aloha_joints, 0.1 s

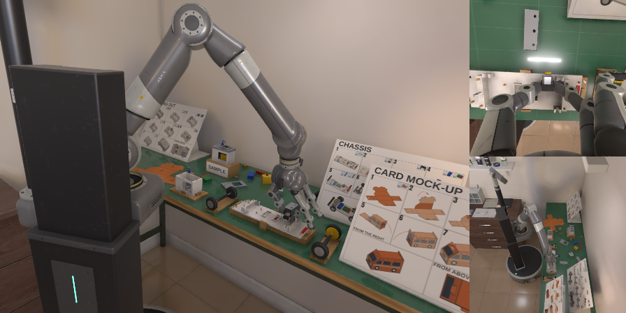R joints 60 26 -17 114 18 41 7, 244 -500 68, 19 -11 -98, -43 -90 1, 22, tips 0 -24 176, 30 102 174, 0 22 178, -30 95 176. Torso joints 690. Base. Camera -641 -450 539, 93 15 -33, 19 -98 7
[1.051, 0.456, -0.293, 1.987, 0.321, 0.719, 0.121, 0.15, 0.000, -0.024, 0.176, 0.030, 0.102, 0.174, 0.000, 0.022, 0.178, -0.030, 0.095, 0.176, 0.690, 0.000, 0.000, 0.000]

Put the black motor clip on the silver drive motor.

[1.054, 0.463, -0.289, 1.990, 0.330, 0.711, 0.117, 0.05, 0.000, -0.018, 0.173, 0.030, 0.107, 0.170, 0.000, 0.012, 0.175, -0.030, 0.095, 0.177, 0.690, 0.000, 0.000, 0.000]
